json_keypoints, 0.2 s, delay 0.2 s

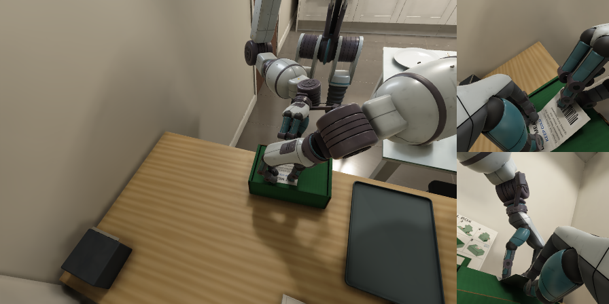R 610 -40 952, 85 -5 -52, 50 -23 84, 0, tips 22 44 154, 25 66 155, 8 55 81. L 696 -33 942, 0 5 -100, -8 100 5, 25, tips 22 -35 154, 30 -80 155, 6 -80 155. Base. Camera 1033 13 1500, -52 -32 -79, -37 92 -13
{"right": {"points": [508.0, -33.7, 1014.3, 605.3, -37.7, 943.6, 615.2, -42.3, 960.3], "thumb": [21.9, 44.4, 153.7], "index": [25.0, 66.0, 155.1], "middle": [8.5, 55.2, 81.5]}, "left": {"points": [696.6, -39.0, 1061.5, 694.4, -10.6, 942.9, 697.8, -55.0, 940.5], "thumb": [21.5, -35.2, 153.6], "index": [30.0, -80.5, 154.8], "middle": [6.4, -80.0, 154.5]}, "base": [0.0, 0.0, 0.000]}

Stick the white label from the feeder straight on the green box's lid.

{"right": {"points": [471.7, -62.5, 1038.6, 565.9, -61.6, 962.5, 582.5, -68.6, 990.0], "thumb": [20.7, 31.8, 152.3], "index": [23.8, 77.0, 155.0], "middle": [8.5, 54.2, 90.5]}, "left": {"points": [696.6, -38.9, 1058.2, 694.4, -8.3, 939.8, 698.1, -55.4, 937.0], "thumb": [21.7, -35.3, 153.6], "index": [29.8, -84.2, 155.6], "middle": [5.5, -81.8, 154.9]}}
